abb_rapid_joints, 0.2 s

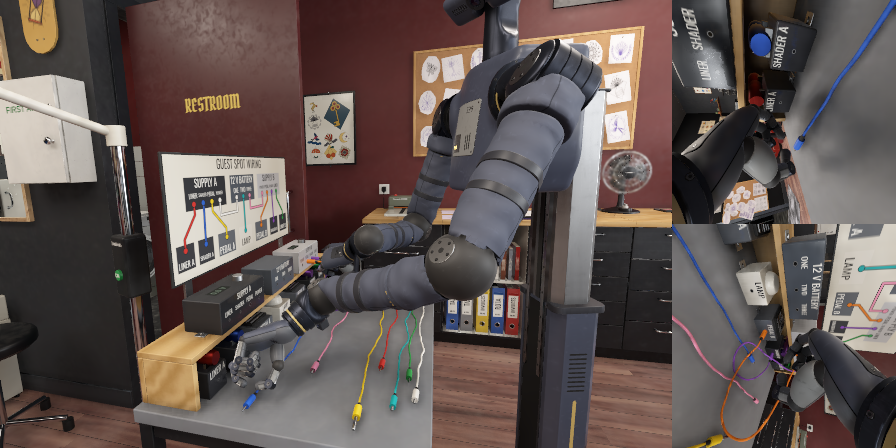R joints 14 15 -56 101 -40 -115 40, 409 -195 123, -15 -72 -68, 96 -27 7, 8, tips 18 30 107, 18 63 107, 7 44 75, -10 40 66, -22 39 60. L joints 33 22 -69 73 -20 -65 45, 587 202 30, 23 62 -75, -96 27 -7, 8, tips 17 -31 106, 18 -63 108, 6 -44 74, -10 -40 66, -21 -39 60. Torso joints 853. Base. Camera 422 816 435, -1 -99 -16, -100 1 -3
T_ROB_R: MoveAbsJ [14.1,14.8,-55.6,101.1,-39.7,-115.0,39.6], vmax, fine, tool0;
T_ROB_R: g_MoveTo 8.1;
T_ROB_R: Set_thumb [17.8,30.4,106.8];
T_ROB_R: Set_index [17.9,63.1,107.4];
T_ROB_R: Set_middle [6.5,43.9,74.6];
T_ROB_R: Set_ring [-9.6,39.9,66.4];
T_ROB_R: Set_little [-21.5,39.0,60.1];
T_ROB_L: MoveAbsJ [32.7,21.8,-68.7,72.7,-19.9,-65.5,44.5], vmax, fine, tool0;
T_ROB_L: g_MoveTo 7.8;
T_ROB_L: Set_thumb [17.2,-30.5,106.4];
T_ROB_L: Set_index [18.3,-63.2,108.3];
T_ROB_L: Set_middle [6.1,-43.6,74.0];
T_ROB_L: Set_ring [-10.1,-40.0,66.1];
T_ROB_L: Set_little [-21.3,-39.2,59.6];
Set_torso [852.9];
Set_base [0.0,0.0,0.0];

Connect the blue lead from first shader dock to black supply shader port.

T_ROB_R: MoveAbsJ [14.1,14.8,-55.5,101.1,-39.6,-114.9,39.6], vmax, fine, tool0;
T_ROB_R: g_MoveTo 7.7;
T_ROB_R: Set_thumb [17.8,30.5,106.8];
T_ROB_R: Set_middle [6.5,44.0,74.7];
T_ROB_R: Set_ring [-9.6,39.9,66.7];
T_ROB_R: Set_little [-21.0,39.0,60.4];
T_ROB_L: MoveAbsJ [32.5,20.7,-68.9,70.4,-20.8,-64.4,45.5], vmax, fine, tool0;
T_ROB_L: Set_thumb [17.1,-30.5,106.4];
T_ROB_L: Set_index [18.3,-63.1,108.2];
T_ROB_L: Set_middle [6.1,-43.9,73.7];
T_ROB_L: Set_ring [-10.1,-39.9,66.1];
T_ROB_L: Set_little [-20.9,-39.2,59.7];
